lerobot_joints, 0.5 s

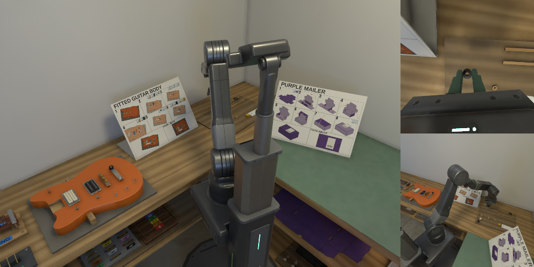R joints 18 38 77 9 58 -49, 583 -202 977, 17 9 -98, 46 -89 0, 20. Torso joints 453. Base. Camera -783 451 1869, 75 -31 -59, -40 -91 -4
{"j1.pos": 17.6, "j2.pos": 38.0, "j3.pos": 76.7, "j4.pos": 9.0, "j5.pos": 57.7, "j6.pos": -49.2, "grip.pos": 18, "t1.pos": 452.9, "forward.pos": 0.0, "left.pos": 0.0, "turn_left.pos": 0.0}

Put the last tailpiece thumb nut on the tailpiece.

{"j1.pos": 5.8, "j2.pos": 28.6, "j3.pos": 92.4, "j4.pos": 9.0, "j5.pos": 51.3, "j6.pos": -46.3, "grip.pos": 0, "t1.pos": 452.9, "forward.pos": 0.0, "left.pos": 0.0, "turn_left.pos": 0.0}
